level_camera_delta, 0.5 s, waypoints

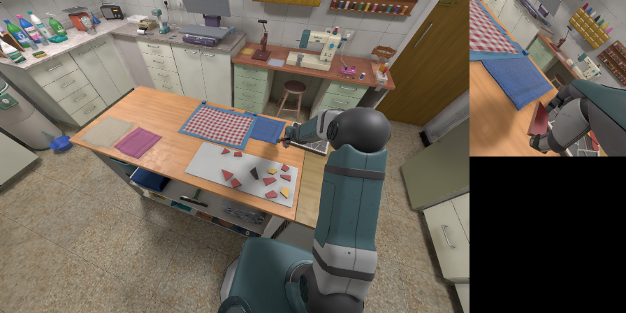R 281 683 618, 3 99 13, 13 -13 98, 30, tips 14 14 124, 15 74 126, 6 43 69. Base. Head 19 53. Camera 772, 0 80 60, 100 0 0

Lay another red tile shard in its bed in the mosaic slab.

R619512633508505489485t500505500i500495499m500500500 B500500500
